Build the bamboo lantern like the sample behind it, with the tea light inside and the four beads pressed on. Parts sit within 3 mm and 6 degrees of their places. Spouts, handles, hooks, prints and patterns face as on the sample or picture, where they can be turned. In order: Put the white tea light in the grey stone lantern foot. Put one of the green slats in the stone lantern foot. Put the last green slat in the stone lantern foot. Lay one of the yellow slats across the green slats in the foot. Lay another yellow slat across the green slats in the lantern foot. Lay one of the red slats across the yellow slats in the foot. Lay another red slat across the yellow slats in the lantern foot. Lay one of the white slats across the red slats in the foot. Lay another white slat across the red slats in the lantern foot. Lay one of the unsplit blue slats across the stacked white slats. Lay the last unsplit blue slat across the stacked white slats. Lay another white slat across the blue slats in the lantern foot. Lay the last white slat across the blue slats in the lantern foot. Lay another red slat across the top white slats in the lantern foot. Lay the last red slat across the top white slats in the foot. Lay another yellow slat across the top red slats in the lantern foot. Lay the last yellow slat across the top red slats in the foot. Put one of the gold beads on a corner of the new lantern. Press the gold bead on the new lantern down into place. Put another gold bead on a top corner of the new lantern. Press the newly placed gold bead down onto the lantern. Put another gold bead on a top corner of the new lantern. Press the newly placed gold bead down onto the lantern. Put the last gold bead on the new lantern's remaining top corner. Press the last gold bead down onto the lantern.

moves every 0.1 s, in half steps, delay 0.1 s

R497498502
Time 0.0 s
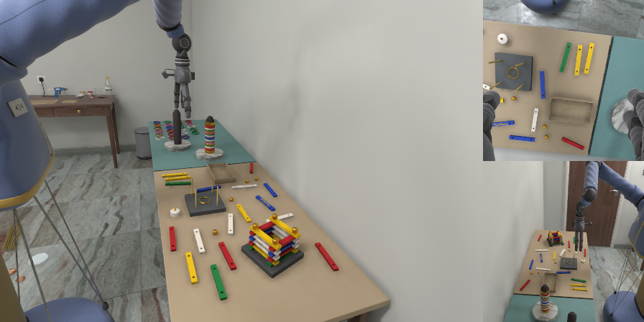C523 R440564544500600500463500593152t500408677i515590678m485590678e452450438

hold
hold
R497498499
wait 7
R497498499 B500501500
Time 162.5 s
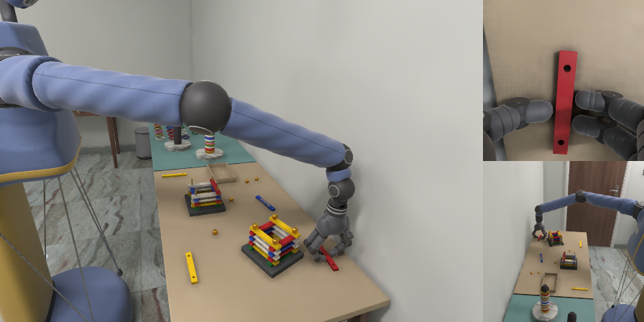C523 R580658428500600500403500476022t500476658i515522660m485521659e478530404

Ri500500501
Rt500500501
Rt500504501i500497501m500497501
Rt500505501i500496501m500496501
Ri500495500m500495500
Rt500504500i500495500m500495500
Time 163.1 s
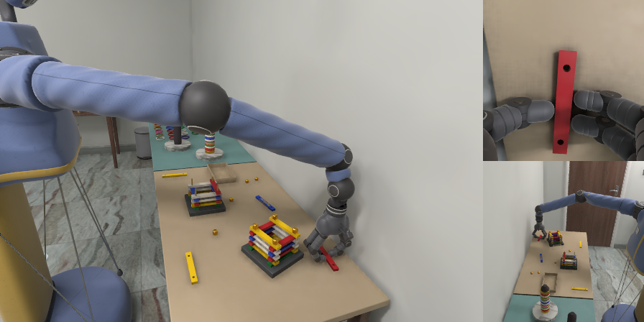C523 R580657428500600500403500476018t500479659i515520660m485519660e478530404

R497500499t500499500i500499500m500499500
Rt500501499i500499499m500499499
Rt500503497i500497498m500497498
Rt500504497
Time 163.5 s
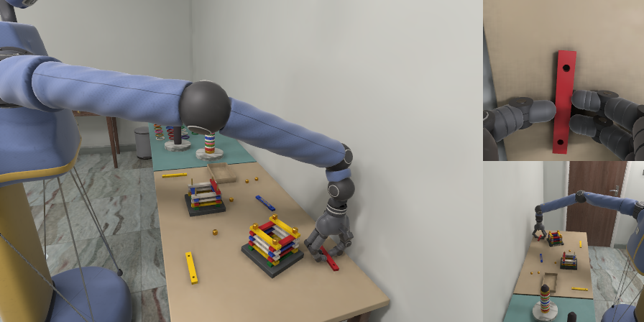C523 R580657428500600500403500476015t500480658i515518660m485518660e479530405

Rt500504498
Rt500504499i500496499m500496499
hold
hold
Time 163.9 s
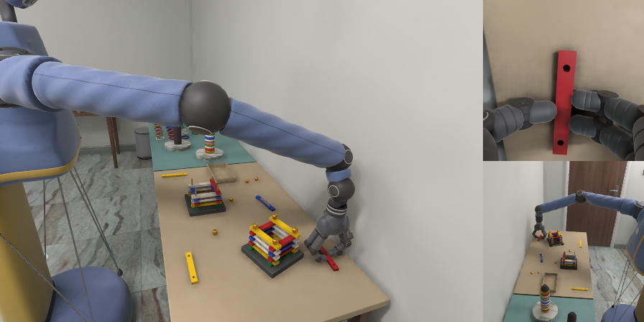C523 R580658428500600500403500476013t500481658i515517659m485517659e479530405

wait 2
R496496501
R496488501
R496474501
R492444503
R484418505
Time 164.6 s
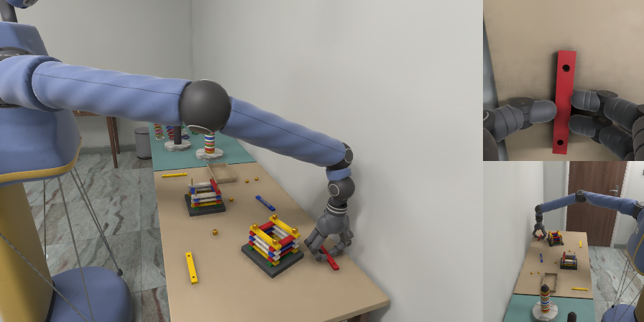C523 R580656428500600500403500476013t500481658i515517659m485517659e478529403

R475394509
R465386516
R443398530e482438462
R419420544501498502500
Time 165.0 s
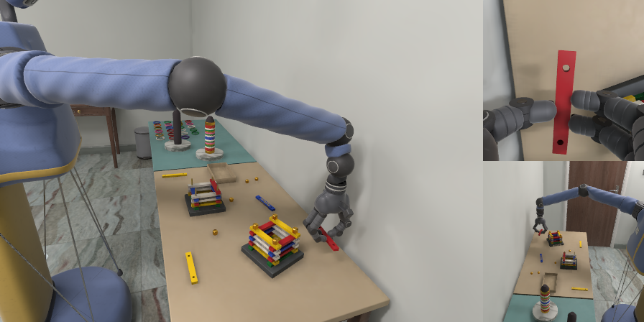C523 R576636430501600500403501476013t500481658i515517659m485517659e475516394

R398450552t500505498i500496499m500496499
R389474556499498503500
R386490560499498503500
R385496561
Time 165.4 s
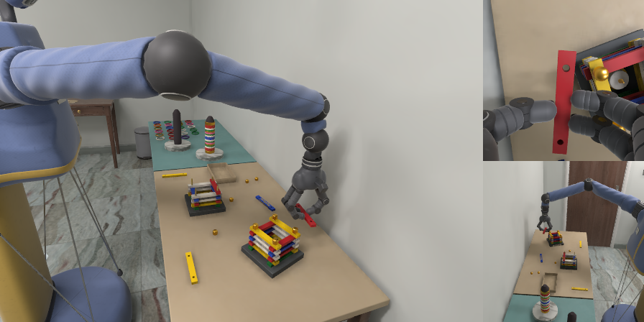C523 R556624440501600500403501475013t500481658i515517660m485517660e469507380

R384498559501498502500e487500473
R385496561502496503500e491496482
R384498559
R384500559499498503500
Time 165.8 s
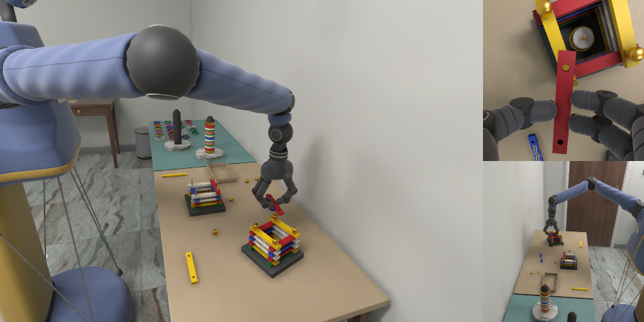C523 R529623454501600500404501473013t500481658i515517660m485517660e464505372

R384502559499498503500
R385502561501496502500e503504505
R385504561e507502514
R383502562501498504500e511502521
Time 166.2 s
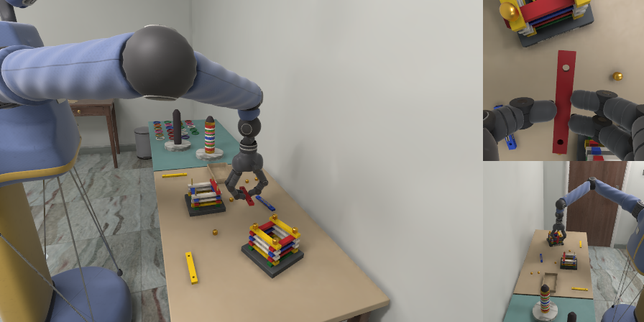C523 R508624465502600500404502471013t500481658i515517660m485517660e464505372

R384502559501498504500e514504529
R384504559e516504532
R385504561501496502500e519502540
R385502561
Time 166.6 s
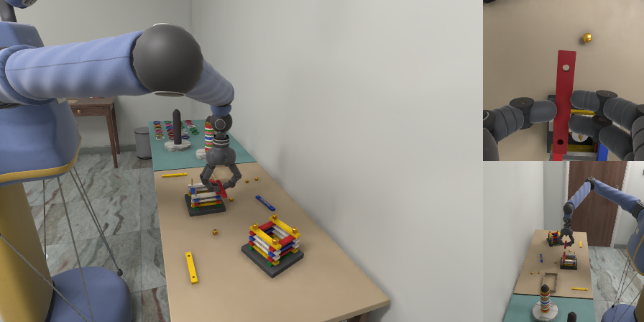C523 R484625478501600499405501470013t500481658i515517660m485517660e467505378

R386504560
R392506554499498503500
R416508543e520504549
R443510530502498503500
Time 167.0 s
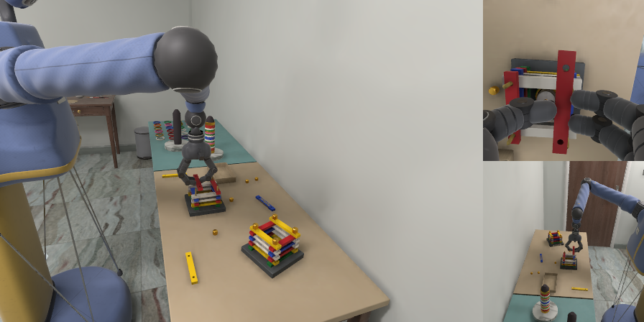C523 R460626490501600499405501468013t500481658i515517660m485517660e473505391

R469506515
hold
hold
R498498501
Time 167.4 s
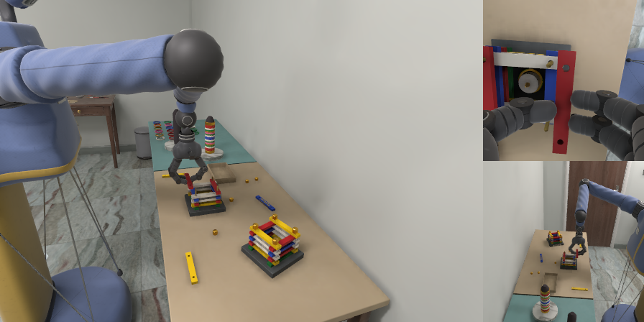C523 R453628494500600500406500467013t500481658i515517660m485517660e474505396

R499498503
R511500510
R521504515
R519506511
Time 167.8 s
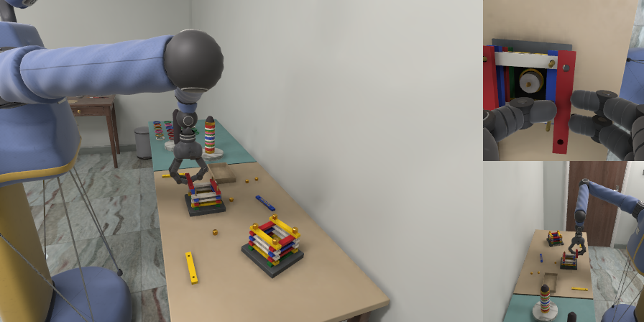C523 R454628495500600500406500467013t500481658i515517660m485517660e475506396

R512504507
R504504502
R499506503
R497508502
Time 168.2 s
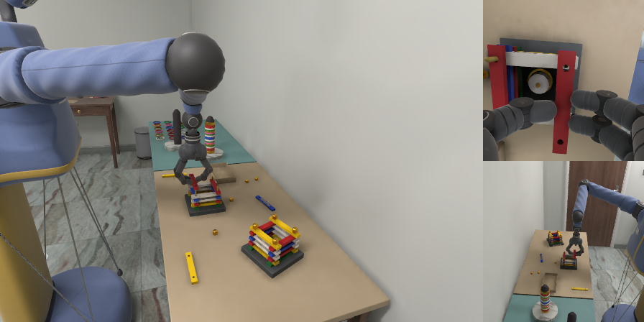C523 R458630497500600500406500467013t500481658i515517660m485517660e475507397

R497510502
R498518501
R498526501
R498528501e502516503
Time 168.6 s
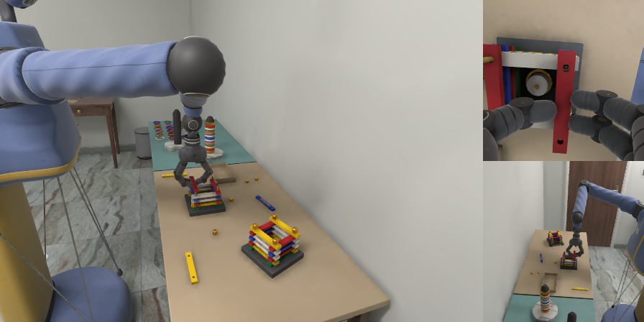C523 R458634497500600500406500467013t500481658i515517660m485517660e476510398

R496522501
R496510501
hold
R498498501
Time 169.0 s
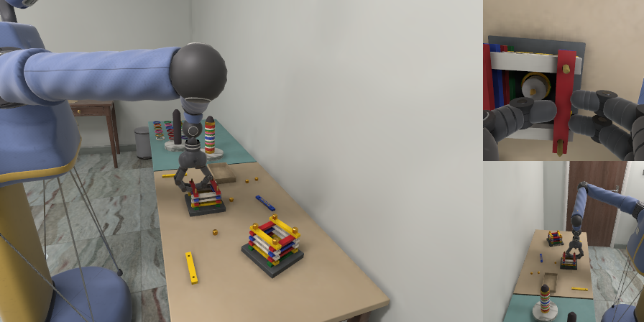C523 R457638497500600500406500467013t500481658i515517660m485517660e476512399

hold
hold
hold
Rt500502499i500498499m500498499
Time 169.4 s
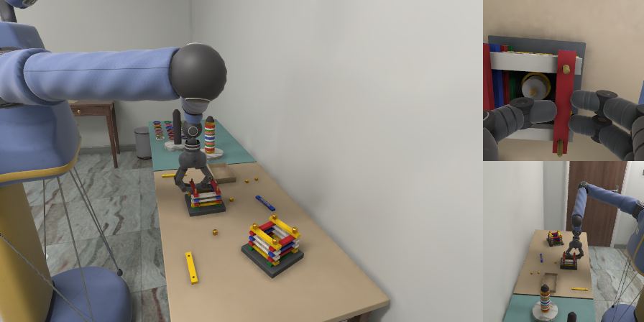C523 R458638497500600500406500467013t500481658i515517660m485517660e476512399

Rt500500501i500499500m500499500
Rt500498500i500502500m500502500
Rt500497500i500503500m500503500
Rt500496500i500504500m500504500
Rt500497500
Rt500499500
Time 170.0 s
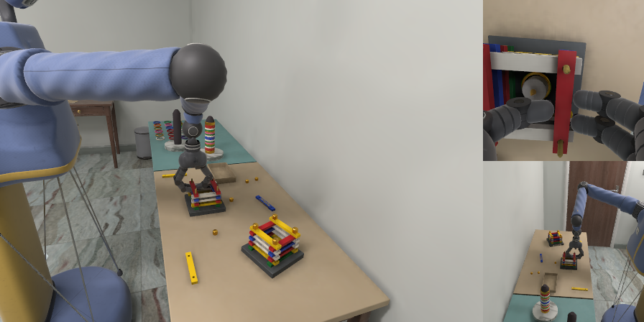C523 R458638497500600500406500467020t500477659i515520660m485520660e476512399

Rm500501500
R498484501
R498464501
R492448513499492498500
R479444533499478498500
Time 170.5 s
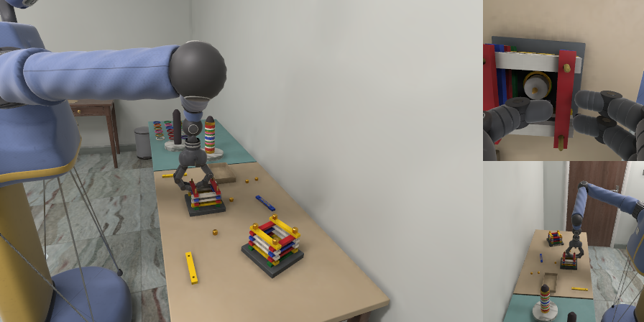C523 R458635497500600501406500467022t500477659i515522660m485522660e476510398

R469456559500466500500
R462482573498456501500e516482580
R458504578498450501500e518496593
R456518579500450500500e515504596
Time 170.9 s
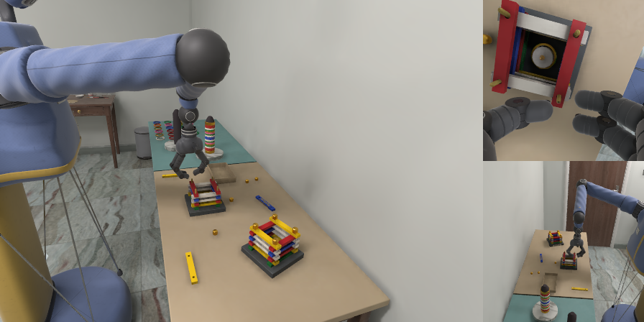C523 R452627507500600500416500446022t500477659i515522660m485522660e478504410

R455524577502450499500
R457524576502450499500
R457524576500450500500
R458526578500450500500
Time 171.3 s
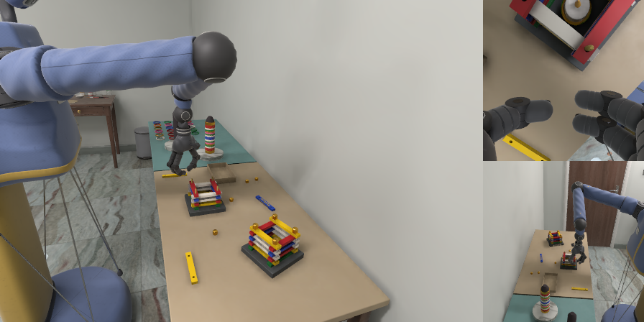C523 R443632524500600500442500418022t500477659i515522660m485522660e481505433

R456528579500450500500e499518594
R458526578503450501500e493516591
R457526576503450501500
R457526576502452499500
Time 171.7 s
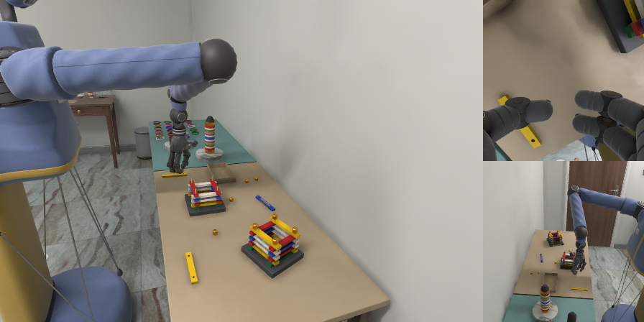C523 R435638541500600499477499403022t500477659i515522660m485522660e480509455

R457526576502452499500
R459524577502452499500
R466522565502458499500e480512572
R473516546500468500500e485506553
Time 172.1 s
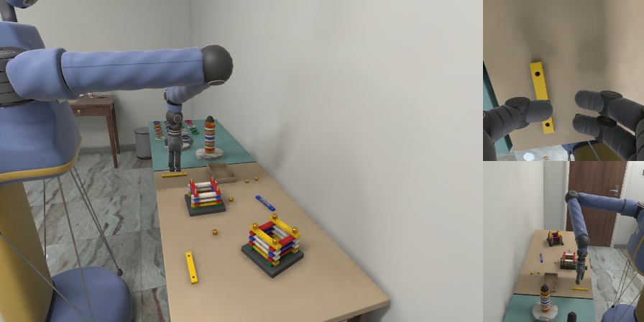C523 R426644558500600500513500401022t500477659i515522660m485522660e477513475

R483508528500482500500
R492502513503494501500
hold
hold
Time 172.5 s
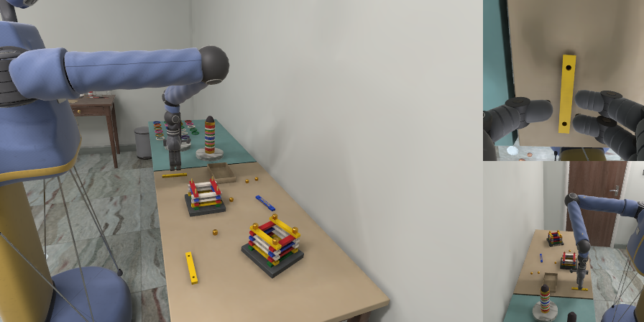C523 R422647565500600500529500404022t500477659i515522660m485522660e474513483

hold
hold
hold
R499498498
hold
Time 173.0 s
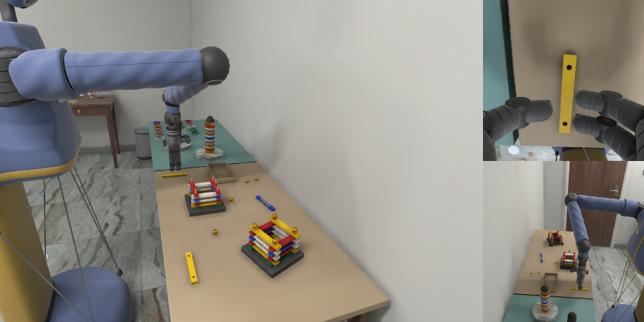C523 R422647565500600501529501404022t500477659i515522660m485522660e475514483

hold
hold
R495514496499498498500
R493532493
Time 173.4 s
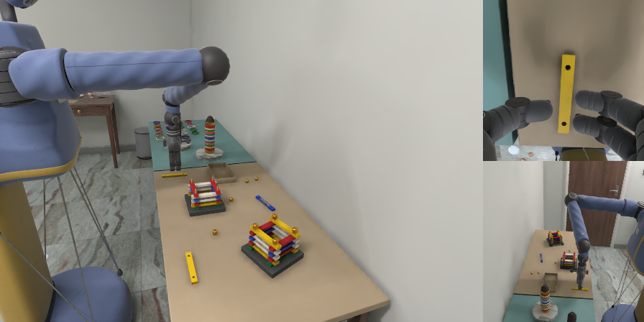C523 R422648564500600500529500404022t500477659i515522660m485522660e475514483

R494542494500498500500
R496542498
R496534498
R497520499
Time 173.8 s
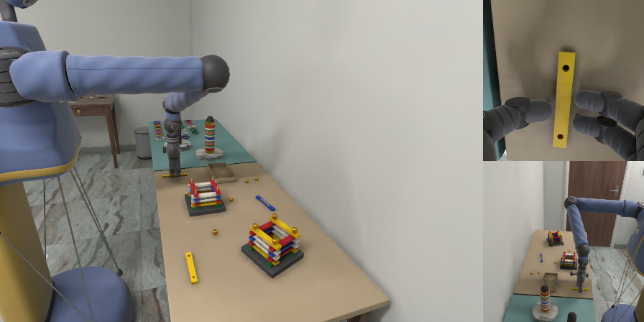C523 R422656563500600500530500405022t500477659i515522660m485522660e475520483

R497508502
hold
Ri500501500m500501500
R498500501
Rt500505500i500496500m500496500
hold
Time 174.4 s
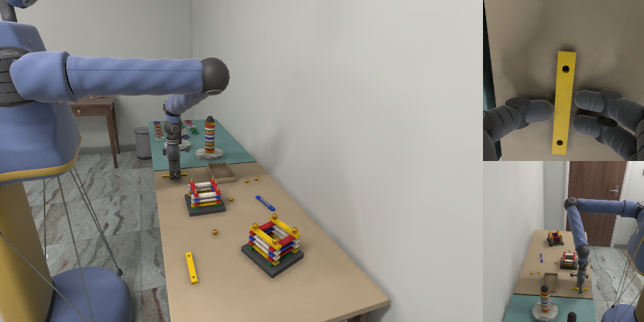C523 R422658563500600500530500405022t500477658i515522660m485522660e475522484

Ri500496500m500496500
Rt500500501i500495500m500495500
Rt500499499i500499500m500499500
Rt500502498i500499499m500499499
Rt500505497i500498498m500498498
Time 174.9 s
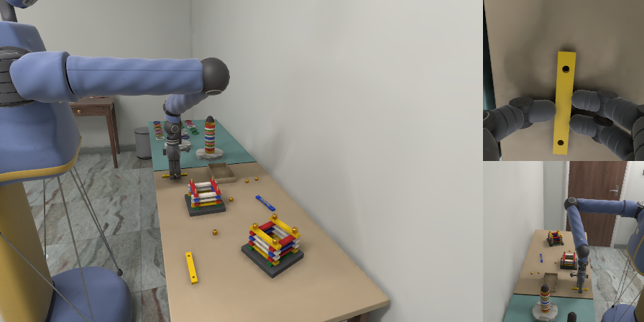C523 R422658563500600500530500405015t500479659i515518660m485518660e475522484

hold
Ri500496499m500497499
hold
Rm500496499
hold
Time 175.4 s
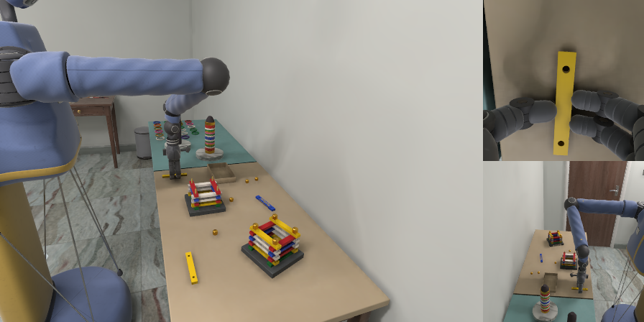C523 R422658563500600500530500405014t500481658i515517659m485518659e475522484

Rt500504498
hold
R498496501
R498490501
R501480497
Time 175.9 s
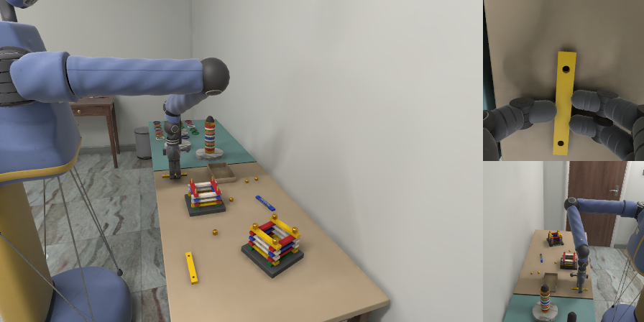C523 R422658563500600500530500405013t500481658i515517659m485517659e475522484

R513464480
R528450463
R546444439e519448419
R561444422498498501500
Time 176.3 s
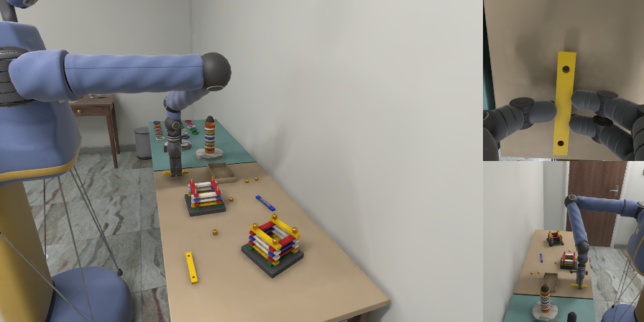C523 R425651559500600501530501405013t500481658i515517659m485517659e477517477

R567442413
R567442413
R566444414499498498500e506454384
R567444416e500454383
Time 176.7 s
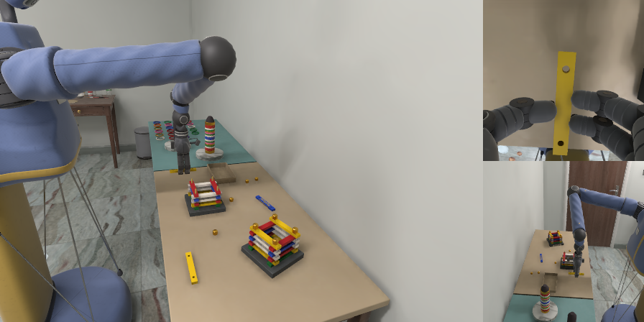C523 R439639541500600501531501405013t500481658i515517659m485517659e480506453

R568446415e495462379
R569454412498498501500e489470378
R568470410e487482384
R567486413e485492393
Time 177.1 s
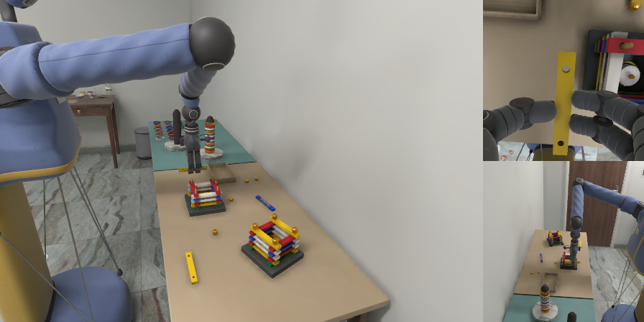C523 R454628522500600501532501405013t500481658i515517659m485517659e479496427

R553500432e488504419
R535508455
R516506480
hold
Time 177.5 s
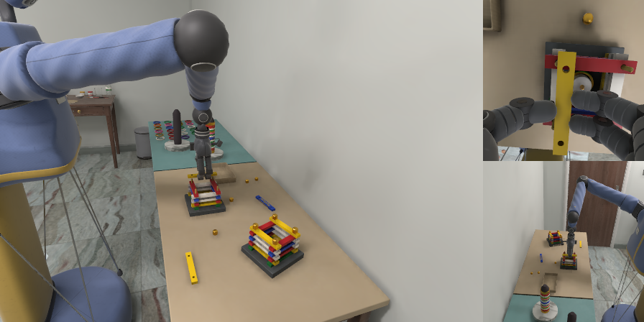C523 R466628506499600501533501406013t500481658i515517659m485517659e476496409

R497498502499498498500
hold
R498498501499500498500
hold
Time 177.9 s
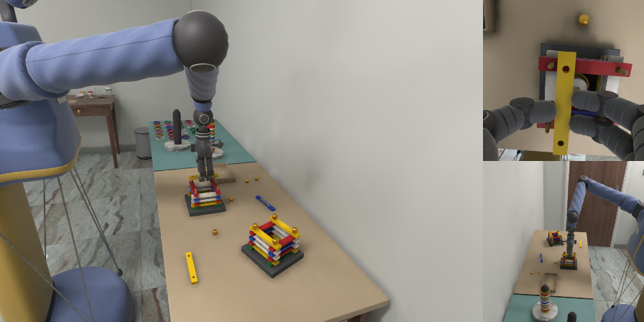C523 R467628506500600500534500406013t500481658i515517660m485517659e476496408

R498496504
R491498515500502500500
R488500525
R488502522
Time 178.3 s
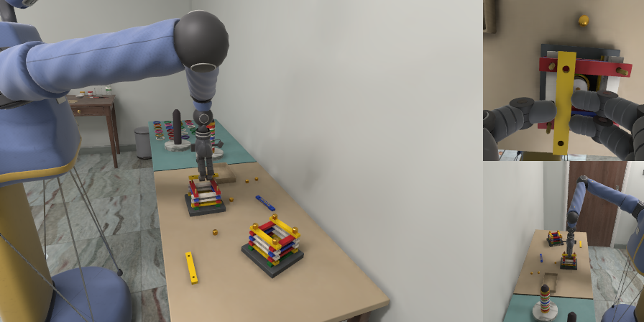C523 R466628507500600500533500405013t500481658i515517660m485517659e476496410

R491500515
R494502506
R497506502
R497510499
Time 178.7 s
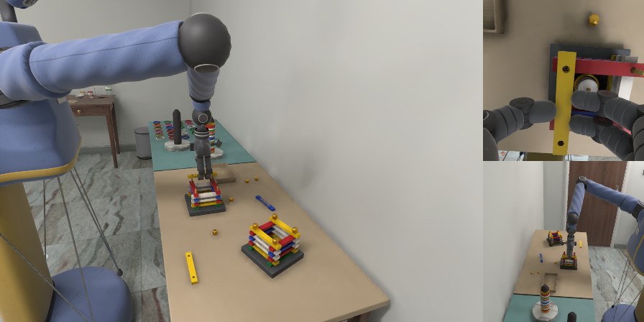C523 R465629510500600500532500405013t500481658i515517659m485517659e477497414

R496510501
R496514501
R498516501
R498516501
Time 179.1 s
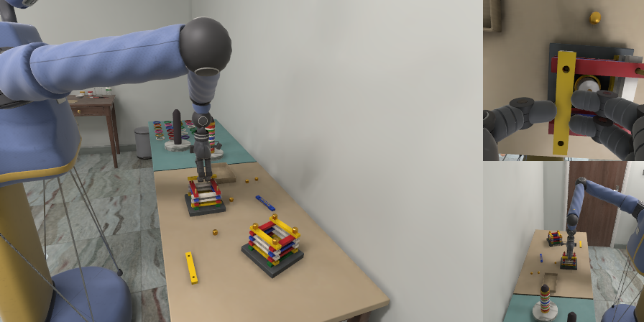C523 R465632510500600500532500405013t500481658i515517660m485517659e478499414

R498512501
hold
hold
hold
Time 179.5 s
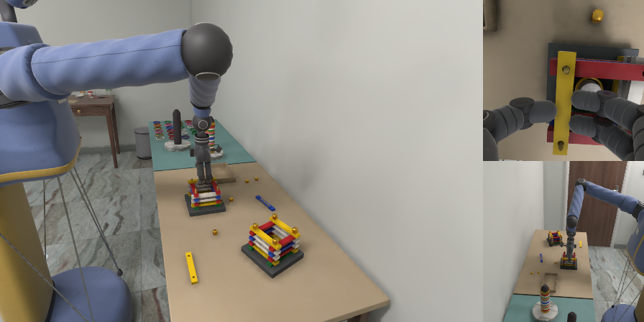C523 R465635510500600500532500405013t500481658i515517660m485517659e478501415

hold
Rt500503499m500497499
Rt500501500i500499500m500499500
Rt500499500i500501500m500501500
Rt500498500i500502500m500502500
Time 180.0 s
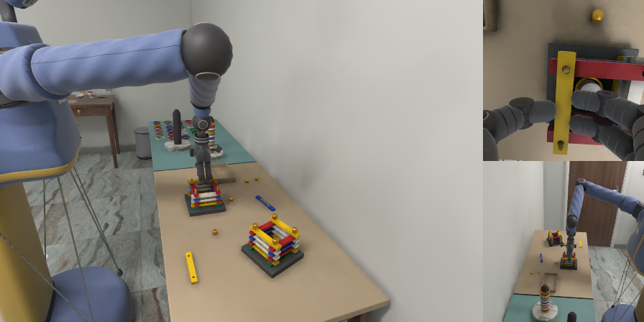C523 R465635510500600500532500405014t500480658i515518660m485517660e478501414

Rt500497500i500503500m500503500
hold
Ri500502500m500502500
Rt500499500i500502500
R497494502m500501500
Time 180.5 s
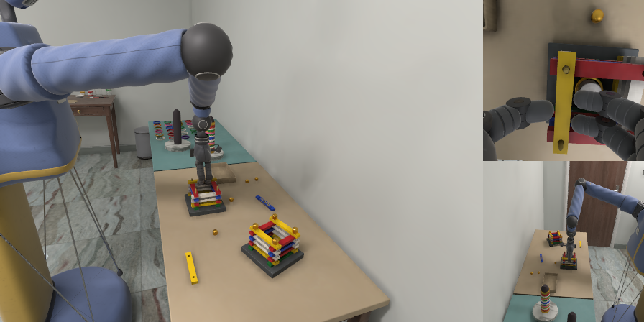C523 R465635510500600500532500405020t500477658i515521660m485520660e478501414

R497474499500502500500m500501500
R497456492500504500500e491474479
R499454462500518500500e485474448
R502464430500532500500e479488416
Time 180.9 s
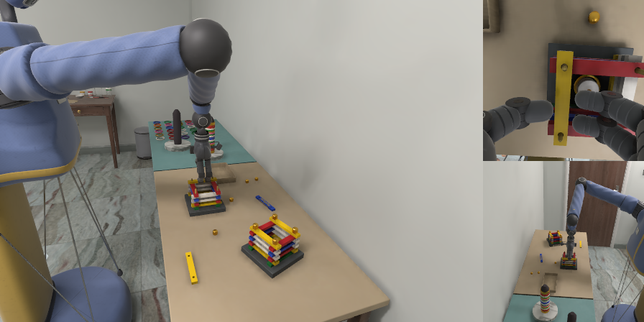C523 R465631509500600500531500405022t500477658i515522660m485521660e477498413

R504480407500542500500e474504398
R504494400500544500500e469514391
R502500401498544501500e467518390
R503500402498546501500e462518394
